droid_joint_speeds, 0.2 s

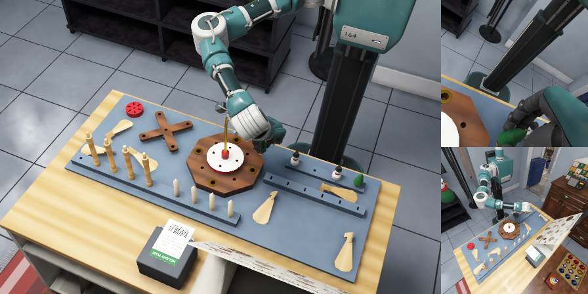R joints 78 40 -85 86 112 -105 -118, 467 -150 932, 2 -1 -100, -97 24 -2, 14, tips 15 32 124, 24 60 125, 6 61 125, -10 41 57, -22 41 52. Torso joints 708. Base. Camera 1282 65 1948, -58 -25 -78, -40 92 1

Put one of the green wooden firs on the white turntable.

[0.39, 0.02, -0.65, -0.40, -0.04, -0.14, -1.13, 1.00, 0.000, 0.000, 0.000, 0.000, 0.000, 0.000, 0.000, 0.000, 0.000, -0.002, 0.005, -0.005, 0.000, 0.000, 0.000, -0.002, 0.000, 0.000, 0.00]
